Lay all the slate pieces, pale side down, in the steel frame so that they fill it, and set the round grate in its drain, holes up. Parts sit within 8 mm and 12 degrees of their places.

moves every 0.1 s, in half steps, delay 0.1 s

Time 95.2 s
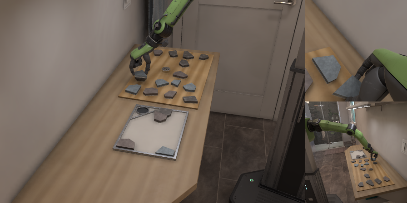C532 R487667578500600500402500483025t515519624i516573625m506545562r490543556e559563593

B500500568
B500500560
Rt502517496i501483496 B500500547
R500500503 B500500532
R500500506 B500500516
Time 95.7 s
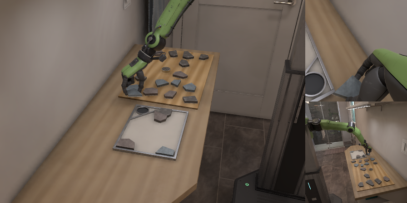C532 R483667537500600500407500462025t515519624i515573625m506545562r490543556e548562566

R499500507
hold
hold
hold
hold
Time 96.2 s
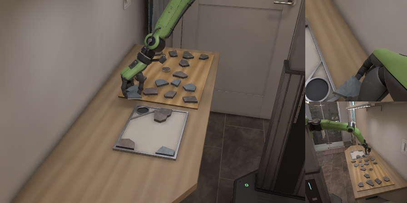C532 R483667536500600500408500461025t516519624i515573625m506545562r490543556e548563563

R503496490501486498500
R505490478504470495500
R507484467504456495500
R512478461502448494500
R517476459502442494500
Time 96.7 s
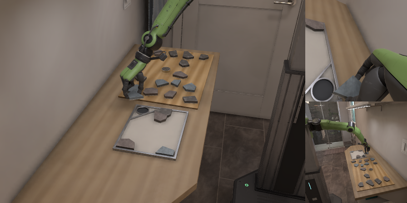C532 R484665531503600503419504441025t516519624i515573625m506545562r490543556e547562562

R517472462503440497500
R518472463500442497500
R521468466500442497500
R524466465498442499500
R526464470498442499500
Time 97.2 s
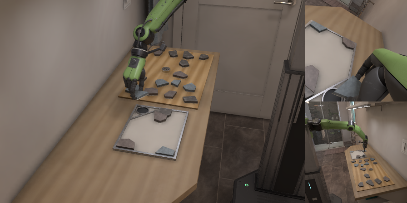C532 R489658521503600506461507408025t516519624i515573625m506545562r490543556e545560557

R526464470496442499500t500517496
R527462471494442500500
R529462472494442500500
R526462475494444500500
R524466478494452500500
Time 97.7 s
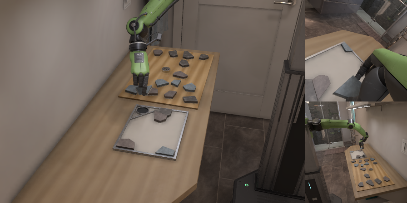C532 R495649514501600503512503401025t515519624i515573625m506545562r490543556e543556552

R520472483497462500500
R512484492498478499500
hold
hold
hold
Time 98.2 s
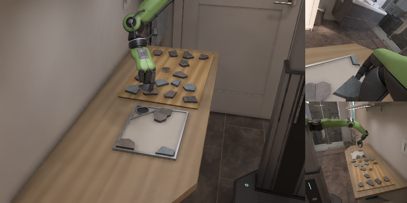C532 R499644511500600500535500406025t515519624i515573625m506545562r490543556e542553548

R500504500
R500516500e500516500
R500532500e500532500
R500546500e500542500
R500556500e500548503
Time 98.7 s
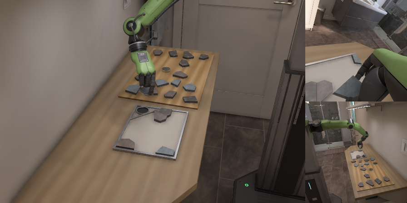C532 R499649511500600500534500406025t515519624i515573625m506545562r490543556e542556548

R500558500e500550503
R498554499e500548503
R498550499e500546500
R498546499e500546500
R498536499e500544497
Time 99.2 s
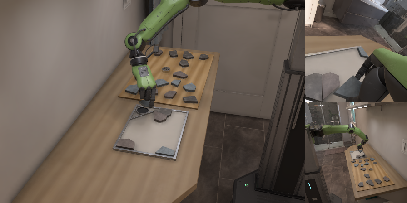C532 R499663511499600501534501406025t515519624i515573625m506545562r490543556e542569548

R497520497e500526497
R498504499
hold
hold
hold
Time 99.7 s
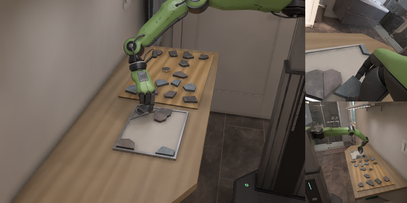C532 R499666511501600500534500406025t515519624i515573625m506545562r490543556e542575547

hold
R500508500
R500522500e500520500
R500536500e500536500
R500542500e500542500
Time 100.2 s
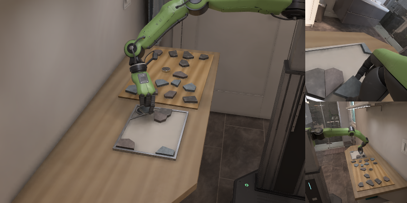C532 R499670511500600500534500406025t515519624i515573625m506545562r490543556e542579548

R498538499e500538500
R500524500e500524500
hold
Rt500517497i503482496
hold
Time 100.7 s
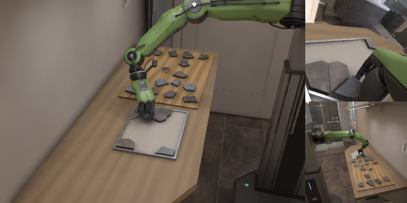C532 R499676511500600500534500406025t515519624i515573625m506545562r490543556e542585548

hold
R500500500
hold
R500500503
R502500504
hold
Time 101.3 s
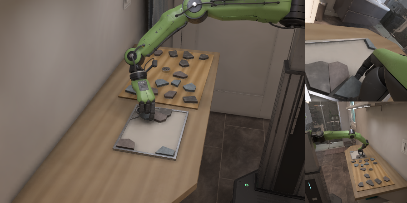C532 R499676511500600500534500406025t514519624i516573625m506545562r490543556e542585548

Rt501509499i500491499
Rt500501500i500499500
Rt500499500i500502500
Rt500497500i501503500
Rt500496500i500503500
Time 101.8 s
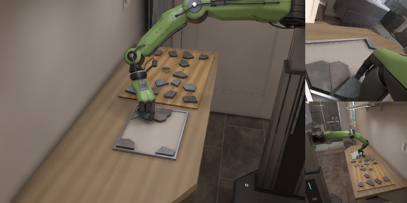C532 R499676511501600500534500406028t513517624i516575626m506545562r490543556e542585548

Rt500495500i500504500m500499503r500499502
Rt501497500i499504500m500499507r500499505
Rm500498507r500499505
Rm500499507r500499505
Rt501500500m500500505r500499505
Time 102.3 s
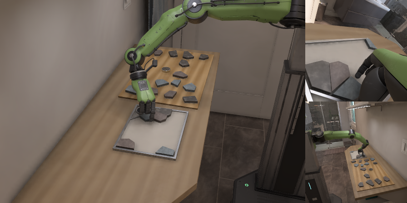C532 R499676511501600500534500406034t514513624i515580626m506543568r490542560e542585548

Rm500501504r500499504
Rr500499503
Rr500499502
Rm500500501
hold
R500494500
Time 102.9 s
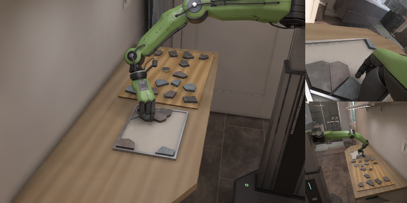C532 R499676511501600500534500406034t515513624i515580626m506544574r490540566e542585548

R500482500e500482500
R501464498e500466500
R503450500e500454500
R503444500e498452499
R502444501e498452499
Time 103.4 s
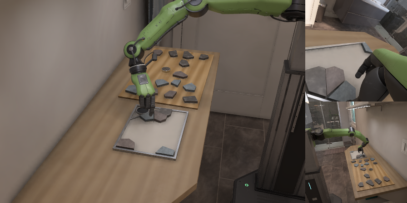C532 R499668511501600500534500406034t515513624i515580626m506543574r490540566e542579548

R503452500e500454500
R503466500e500458503
R504484501
R502496501
hold
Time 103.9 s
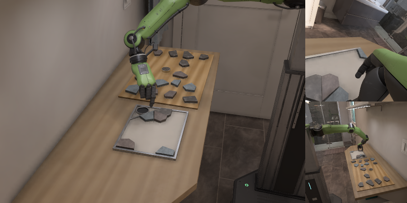C532 R499659511501600500534500406034t515513624i515580626m506543574r490540566e542568548

hold
hold
hold
B500500493
B500500481
R500500503 B500500466
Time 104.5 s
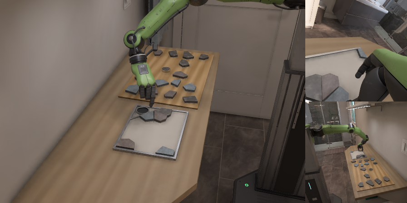C532 R499659512501600500534500406034t515513624i515580626m506543574r490540566e542568548

B500500453
R500498506 B500500442
B500500433
B500500427
R502500501 B500500423
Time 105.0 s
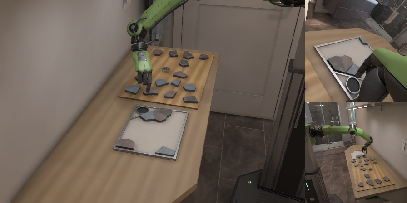C532 R497659543501600500517500401034t515513624i515580626m506543574r490540566e546568571

B500500422
B500500423
B500500425
B500500432
B500500441
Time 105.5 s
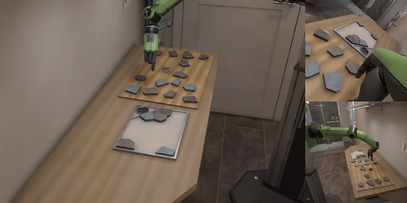C532 R507659595501600500487500401034t515513624i515580626m506543574r490540566e564569609

B500500451
R500498497 B500500464
R498498496 B500500478
B500500491
R498500493
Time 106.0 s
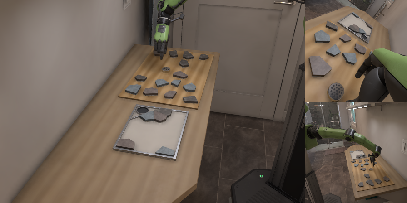C532 R516659616501600500474500404034t515513624i515580626m506543574r490540566e572568620

hold
hold
hold
R500500503500502500500t500499500i500501500
R496504520502512501500t500496500i500504500
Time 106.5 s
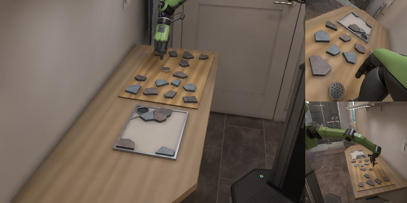C532 R516659616501600500473500404034t515513624i515580626m506543574r490540566e572568621

R491510545506526502500
R488514569507540504500
R485514585509550505500
R485514592510554506500
R486512593511554509500
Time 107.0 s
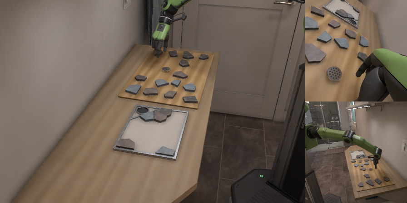C532 R514662629499600505449503414039t515509624i515584626m506543574r490540566e576572624

R487510592511554509500
R490508592511554509500
R493506591509554511500
R497504590508552512500
R498500577507544511500
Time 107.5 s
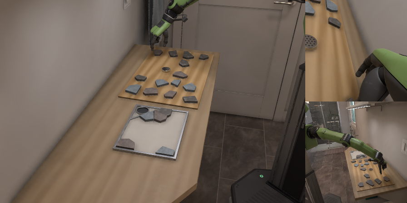C532 R511664653496599514414504448040t515509624i515584626m506543574r490540566e582577627

R499498560506534508500
R500498531505520504500
R501500511
R500500500502500501500
R500500500
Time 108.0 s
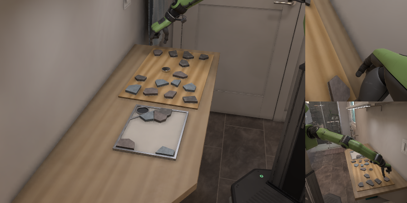C532 R511664666495598519404500472040t515509624i515584626m506543574r490540566e585579629

hold
R500500500
R500510497e500510500
R500526497e500526500
R500542500e500540500
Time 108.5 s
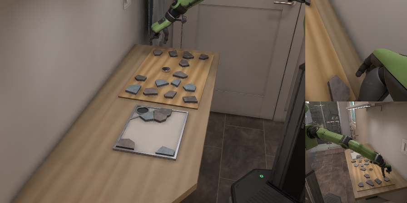C532 R510665666494598520404500472040t515509624i515584626m506543574r490540566e585580629

R499548502e500548500
R499546502e500546500
R500534500e498536499
R500516500e498518499
hold
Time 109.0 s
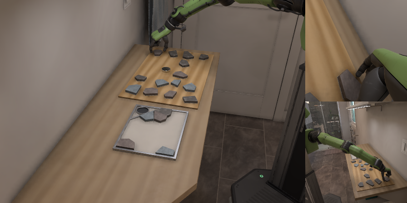C532 R510676666494598520404500472040t515509624i515584626m506543574r490540566e585591629

hold
R501500498
hold
Rt500505500i500497500
Rt500506500i500495500
Rt500506500
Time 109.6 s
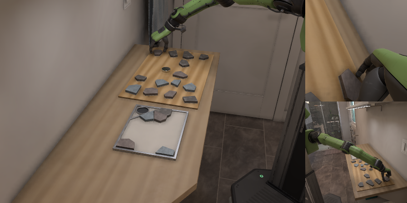C532 R510676666494598520404500472039t515510624i515584626m506543574r490540566e585591629

Rt500504500i500495500
Rt500503500i500495500
Rt500503500i500495500
Rt500499500i500499500
Rt501506499i501494499m500500499r500500499
Rt501513498i501488498m500500497r500500497
Rt502518497i502483497
Rm500500497r500500497
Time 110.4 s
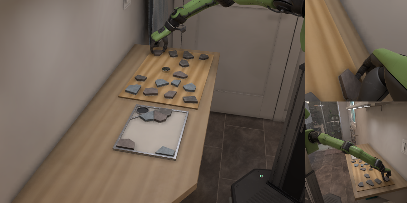C532 R510676666494598520404500472028t515517624i515576625m506543573r490540565e585591629

Rt501518497i502482496m500500497r500500497
Rm500500497
Rm500500497r500500497
Ri501483497m500500497r500501497
hold
R500494500m500500497r500501497
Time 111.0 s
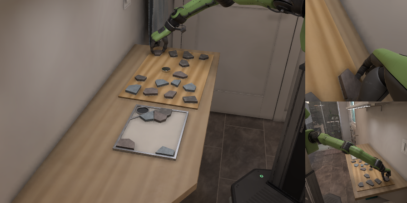C532 R510676666494598520404500472027t515517624i515575625m506544568r490541559e585591629

R500484500e500484500
R500470500m500500497r500501498e500470500
R503458497e500458500
R503448497e498452499
R501438498m500501499r500501500e496448499
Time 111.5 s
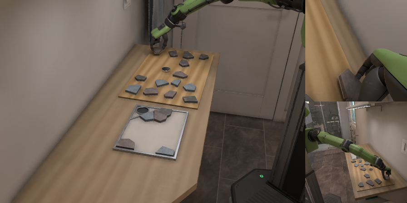C532 R510671666494598520404500472027t515517624i515575625m506544564r490542556e585586629

R501440498e496448499
R503450497e498452499
R503452497e500452500
R504452498e500454500
R504448498e498452499
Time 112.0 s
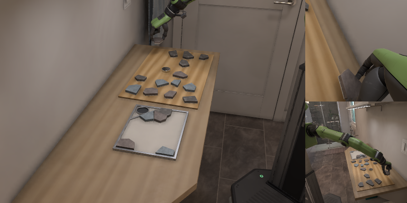C532 R510657666495598519404500471028t515517624i515575625m506545563r490543556e584573628

R503450497e500452500
R503450497e498452499
R503452497e500454500
R504450498e500452500
R503450497e500454500
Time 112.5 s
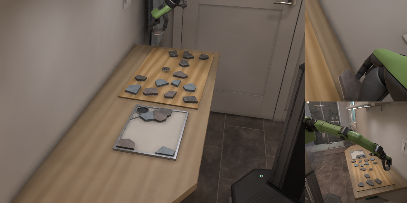C532 R510645666495598519404500471028t515517624i515575625m506545563r490543556e584561628

R503452497e500454500
R503456497e502456501
R504466498e504462501
R501480498
hold
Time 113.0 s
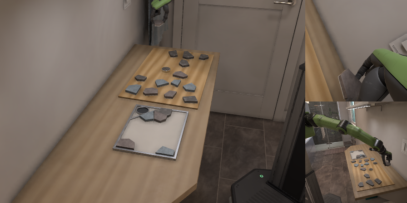C532 R510634666494598520404500472028t515517624i515575625m506545563r490543556e585549629

hold
hold
hold
hold
R496520489498512509500
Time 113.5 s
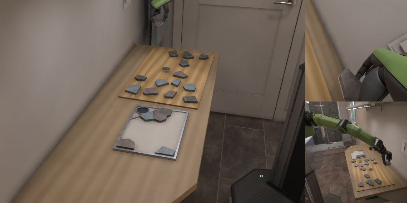C532 R510633666494598520404500472028t515517624i515575625m506545563r490543556e585548629

R490544478494526516500
R481566463491542523500
R475574452489550525500t500518497i503482496
R474574441489554525500
R475568434489558522500
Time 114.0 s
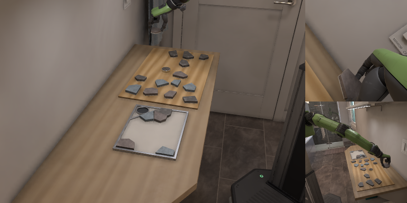C532 R507645659485597517401485498028t515517624i515575625m506545563r490543556e590557629

R479558429489560519500
R480552428490562515500
R484546426491564508500
R488538422490564502500
R493530418488564498500
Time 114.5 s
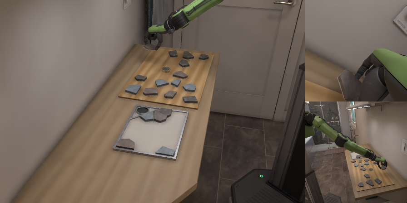C532 R501661641479596518418473551028t513517624i516575625m506545563r490543556e592579619

R500524416487562494500
R509518413484562491500t503518497i501483497
R513512411483562489500
R515508408483562486500
R519506403482562484500
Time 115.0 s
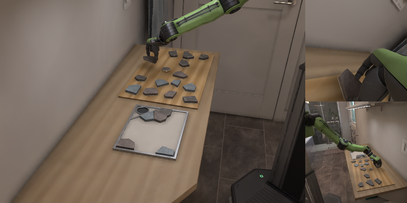C532 R502667619494599513458485589028t514517624i515575626m506545563r490543556e584592598

R524502397485562484500
R531498393485560484500
R537494389489560482500e451480406
R541488388491558482500e454478409
R536488399496548483500e463478424
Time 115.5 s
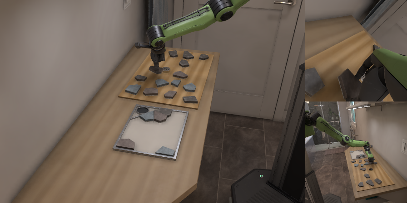C532 R510667591511599498510501599028t515517624i515575626m506545563r490543556e571590573

R528484421499534486500
R518490457499518492500
hold
hold
hold
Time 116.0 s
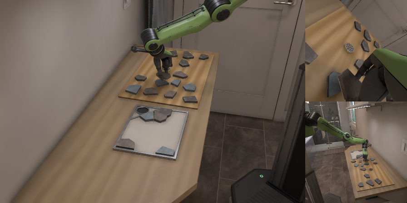C532 R516665574519598493536500593028t515517624i515575626m506545563r490543556e565586561

R500500500500500500500
hold
B500500496
B500500487
B500500480
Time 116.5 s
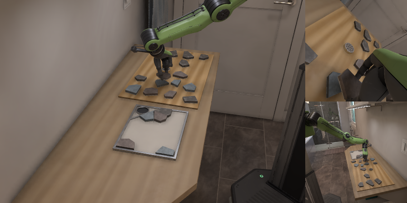C532 R516665575519598493536500593028t515517624i515575626m506545563r490543556e565586561

B500500482
B504500492
B516500499
B532500501
B546500500
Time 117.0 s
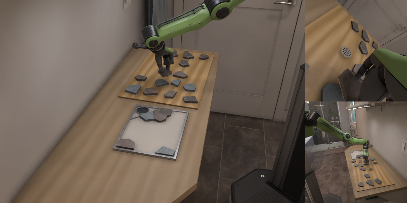C532 R517665581519598491540501592028t515517624i515575626m506545563r490543556e564586564

B553500500
B553500500
B546500500
B533500500
B515500500
